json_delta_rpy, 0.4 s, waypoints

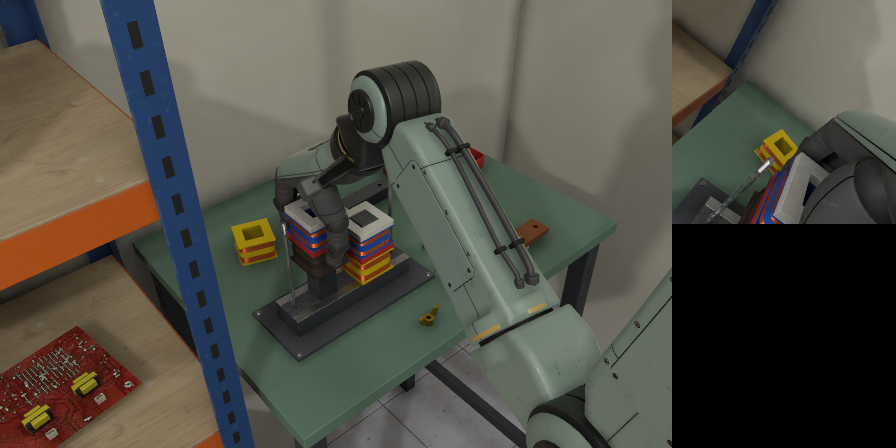R 597 48 923, 1 0 -100, 98 20 1, 51, tips 20 21 149, 27 91 150, 5 91 150, -16 89 145. Base. Camera 2 288 1440, 72 -33 -61, -45 -89 -6

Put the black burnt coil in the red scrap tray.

{"arm": {"position": {"x": 5.7, "y": -9.0, "z": 55.8}, "rotation": {"roll": 0.0, "pitch": 0.1, "yaw": -1.0}, "grip": 0.31, "thumb": {"thumb_x": 0.8, "thumb_y": 18.7, "thumb_z": -3.1}, "index": {"index_x": -0.4, "index_y": -12.1, "index_z": -2.0}, "middle": {"middle_x": 0.2, "middle_y": -6.8, "middle_z": -1.5}, "ring": {"ring_x": 0.3, "ring_y": -2.3, "ring_z": -0.4}}, "base": {"forward": 0.1, "left": 0.0, "turn_left": 0.0}}
